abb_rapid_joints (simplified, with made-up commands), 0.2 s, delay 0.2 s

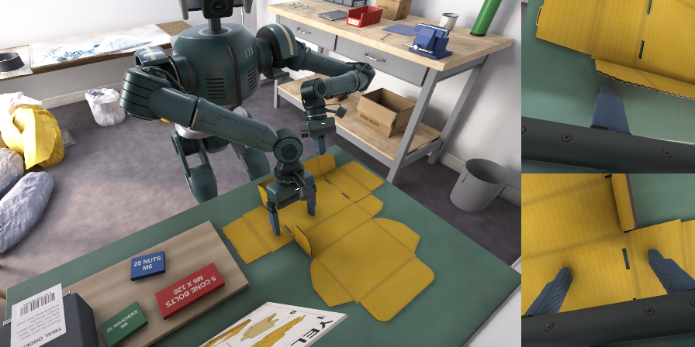R joints 111 16 -123 84 -79 60 -117, 551 -73 17, 24 0 -97, 1 -100 0, 100. L joints 63 53 -70 138 -130 87 -98, 403 147 22, 50 -14 -85, 1 -99 17, 0. Torso joints 279. Base. Camera 890 -380 580, -63 39 -67, 54 84 -1
T_ROB_R: MoveAbsJ [110.5,15.9,-123.4,84.3,-78.8,59.6,-117.1], v10, fine, tool0;
T_ROB_R: g_MoveTo 100.3;
T_ROB_L: MoveAbsJ [63.0,52.8,-69.6,137.5,-130.2,86.6,-97.7], v10, fine, tool0;
T_ROB_L: g_MoveTo 0.0;
Set_torso [279.3];
Set_base [0.0,0.0,0.0];

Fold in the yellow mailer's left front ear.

T_ROB_R: MoveAbsJ [109.6,15.5,-123.6,83.8,-78.9,59.0,-117.2], v30, fine, tool0;
T_ROB_L: MoveAbsJ [66.0,49.8,-68.1,126.9,-126.5,84.1,-104.7], v300, fine, tool0;
Set_base [-0.1,0.0,0.0];
